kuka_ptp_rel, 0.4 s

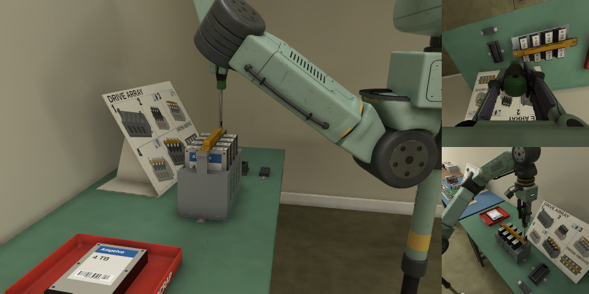R joints -17 122 64 83 58 113 111, 596 -265 338, 1 -5 -100, 22 97 -5, 31. Torso joints 607. Base. Camera 406 682 385, 19 -95 -27, -98 -20 1

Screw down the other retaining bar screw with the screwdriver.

PTP_REL {A1 -0.75, A2 1.37, A3 1.34, A4 0.03, A5 -1.38, A6 -1.00, A7 -50.17}
GRIP(1.0)
